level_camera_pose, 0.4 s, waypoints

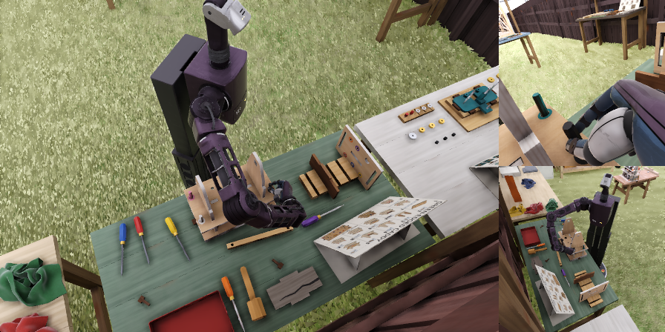R 102 1131 554, -66 61 44, 55 -1 83, 2, tips 12 28 104, 13 48 105, 6 38 52, -9 36 47, -18 35 43. Base. Camera 1300, 1 87 50, 100 -1 0
R525783389434561544555499583002t500500500i500500500m500500500r500500500l500500500 B500500500

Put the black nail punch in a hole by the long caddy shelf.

R525783389434560544555500583000t502516494i502487495r500499500l501499501
